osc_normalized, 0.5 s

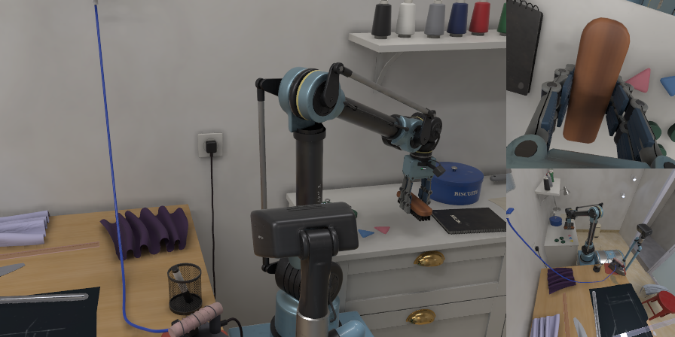R 486 -418 882, 0 1 -100, -2 100 1, 46. Camera -948 436 1636, 90 -21 -37, -22 -97 1

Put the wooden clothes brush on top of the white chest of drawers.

[-0.008, -0.035, -0.237, -0.004, 0.006, -0.023, 0.39]
